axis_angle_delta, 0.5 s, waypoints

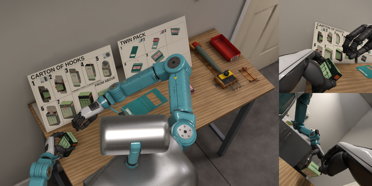R 422 -50 184, 7 52 -85, 12 84 52, 12, tips 14 31 125, 21 58 126, 4 58 125. L 433 8 109, -5 -84 -55, -100 8 -3, 58, tips 16 -10 124, 21 -83 126, 3 -83 125. Base. Camera -318 417 1567, 42 -45 -79, -65 -76 9

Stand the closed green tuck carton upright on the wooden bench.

right position: -2.2 -5.5 1.4; rotation: -0.21 0.75 0.62 0.2; gripper: 0.8; thumb: 0.0 0.4 0.0; index: 0.0 0.0 -0.1; middle: 0.0 0.0 0.0
left position: -0.9 -0.1 -1.8; rotation: -0.98 0.03 0.19 20.4; gripper: 4.3; thumb: 0.3 -3.2 -0.6; index: -0.1 1.9 -0.3; middle: 0.0 1.3 -0.2
base: 0.0 0.0 0.0
